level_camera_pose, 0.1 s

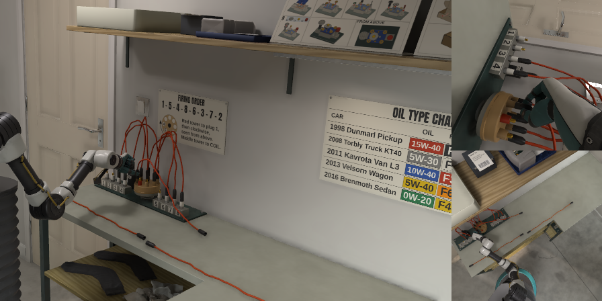R -355 671 2117, 75 52 41, -43 -9 90, 1, tips 14 36 123, 16 60 126, 7 45 62, -10 43 56, -22 42 50. Base. Camera 1595, 2 25 97, 100 -6 0
R411668779575552541457491590001t500500500i500500500m500500500r500500500l500500500 B500500500

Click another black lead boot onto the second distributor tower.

R411668780575552541457492590000t501514494i503484493
